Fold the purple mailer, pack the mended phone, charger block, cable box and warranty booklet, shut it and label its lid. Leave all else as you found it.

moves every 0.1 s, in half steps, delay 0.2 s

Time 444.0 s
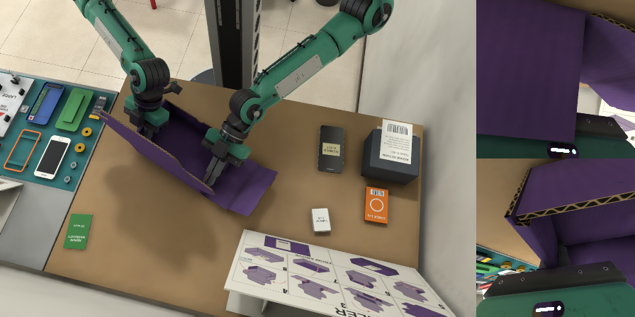C568 R431715346474588461583500444010e390659441 L478708315455556431584500445002e573657409

hold
R500530502493500505490 L496500499489504508534
R500520502e499500504 L498494500491504505540
R500510502 L510468513502502500540
R500502502 L526442524517500489539e561466460
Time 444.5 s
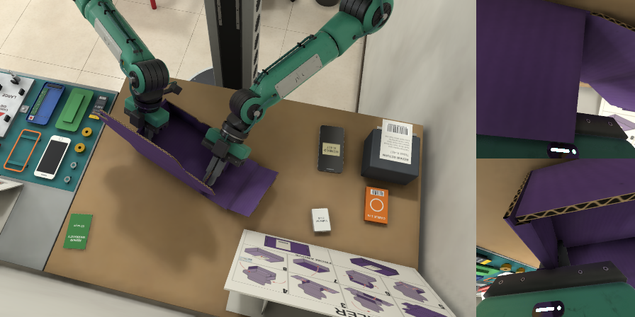C568 R431716346475589463583501444009e390660440 L478708315454555430583500445015e573657410

L538426524526500484500
L547430513528502482500
R498502502494502503500 L558444485528502482500
L568460457526500484500
L574472440524500486500
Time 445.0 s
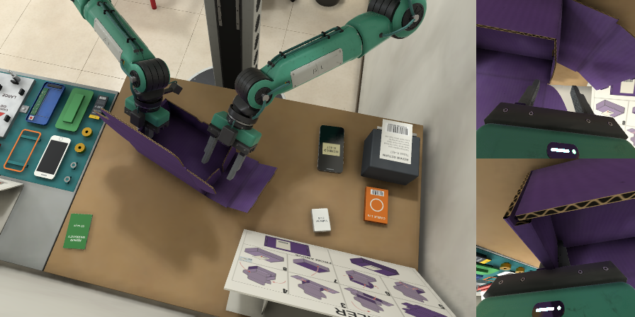C568 R431716346474589462583500445009e389659441 L487693319461572442583500444065e586649399

L577476434520500487500
L574490432517500489500
L571506432513500492500
L568516431509500493500
L565524435505500495500
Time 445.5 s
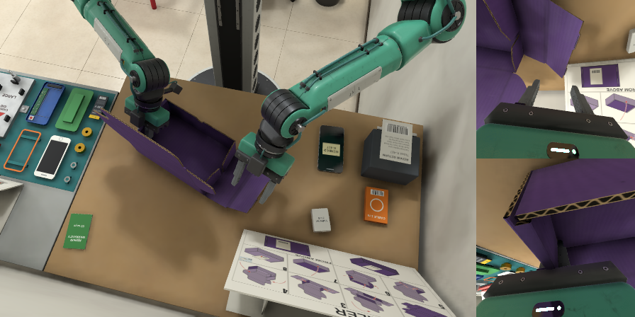C568 R431716346474589462583500445009e389659441 L506688301470585457583500444065e596635382

L540552459
L511574490
L478556517
L458518531
L449480536
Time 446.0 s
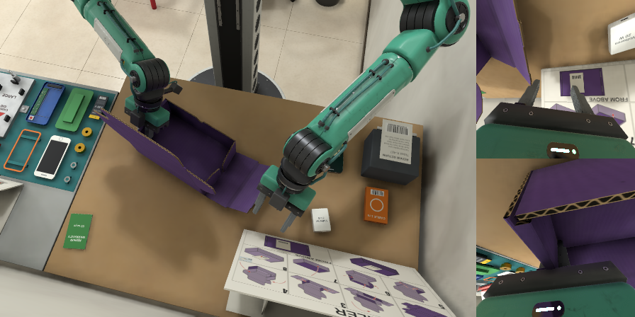C568 R431716346474589462583500445009e389659441 L516700290473587460583500444065e595633378

L445464539
L443456539
L441458539
L440464542
L438472542e472516492
